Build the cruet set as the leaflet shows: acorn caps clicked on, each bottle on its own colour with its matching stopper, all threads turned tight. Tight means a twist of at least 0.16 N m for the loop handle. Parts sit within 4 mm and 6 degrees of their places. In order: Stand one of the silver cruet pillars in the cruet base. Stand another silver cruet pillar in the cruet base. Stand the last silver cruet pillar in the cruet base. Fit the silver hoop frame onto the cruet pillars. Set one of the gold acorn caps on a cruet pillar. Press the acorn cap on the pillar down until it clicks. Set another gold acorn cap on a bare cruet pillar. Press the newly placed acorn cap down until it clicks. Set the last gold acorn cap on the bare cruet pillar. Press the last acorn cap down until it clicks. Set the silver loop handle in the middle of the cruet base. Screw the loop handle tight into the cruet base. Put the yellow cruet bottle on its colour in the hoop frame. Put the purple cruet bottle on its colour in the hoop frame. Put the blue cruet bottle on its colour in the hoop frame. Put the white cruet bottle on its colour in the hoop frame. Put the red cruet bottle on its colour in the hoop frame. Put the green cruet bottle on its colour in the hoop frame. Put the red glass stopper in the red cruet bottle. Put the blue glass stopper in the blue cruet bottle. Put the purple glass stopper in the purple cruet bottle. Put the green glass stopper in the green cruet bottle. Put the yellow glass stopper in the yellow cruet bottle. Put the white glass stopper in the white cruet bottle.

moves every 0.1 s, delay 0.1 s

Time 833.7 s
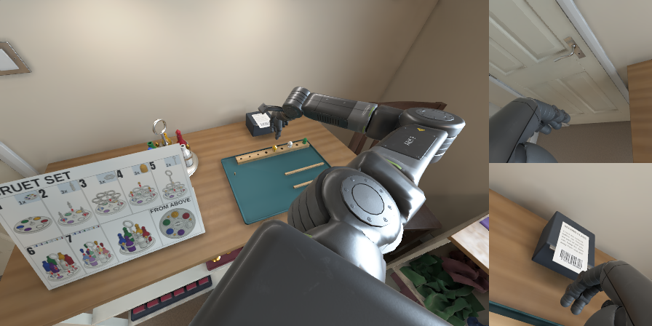C547 R537621407500600500485500599032t514523625i524571625m506570625r490540566l478539559e594559328 L356535269500600500581500442096t515512623i521394624m504394625r487393622l472396602e385541199 E446546

R549509516501490500500e508504488
R550510516500491499500e505504492
R548510516500491500500e501504498
R547511515501492500500e499508500
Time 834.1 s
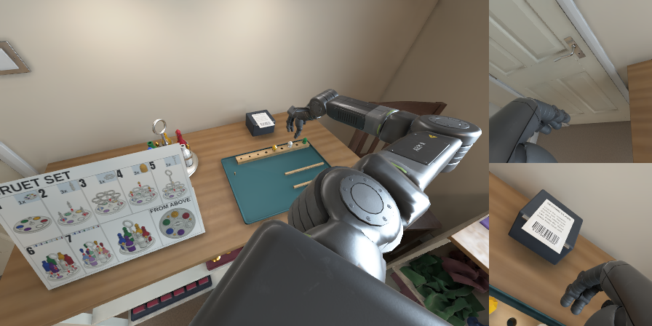C547 R561626415500600499470501595032t514523625i524571625m506570625r490540566l478539559e598559322 L356535269500600500581500442096t515512623i521394624m504394625r487393622l472396602e385541199 E446546

R538512512501495500500
R528513508500497499500
R514508504
hold
